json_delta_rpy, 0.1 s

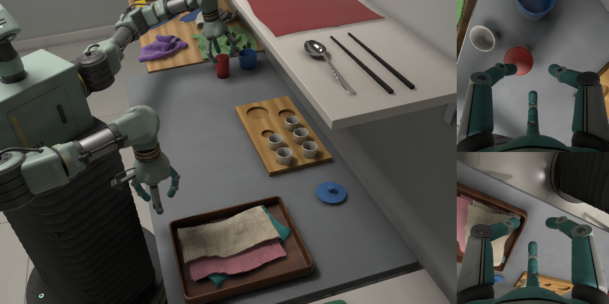R 460 60 114, 0 0 -100, -76 65 0, 50, tips 0 -33 147, 29 16 146, -29 17 146. L 94 725 114, 10 14 -99, 85 50 15, 60, tips 0 38 146, 33 -19 147, -33 -19 147. Base. Camera 1114 -369 899, -52 55 -65, 76 64 -6

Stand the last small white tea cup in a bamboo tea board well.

{"right": {"grip": 0.36}, "left": {"position": {"x": -15.4, "y": 9.2, "z": 0.2}, "rotation": {"roll": 0.1, "pitch": 0.1, "yaw": 0.2}}}
